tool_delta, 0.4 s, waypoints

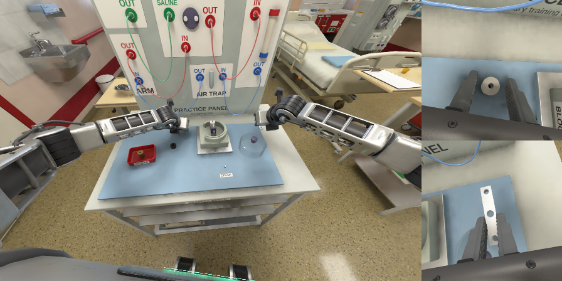R 214 403 458, -6 79 61, 100 0 10, 15. L -148 486 516, 5 81 59, 100 0 -9, 40. Base. Head 6 48. Camera 533, 0 75 66, 100 0 0

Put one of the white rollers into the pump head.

R500500500500500500486 L499500501500500500460 B500500500
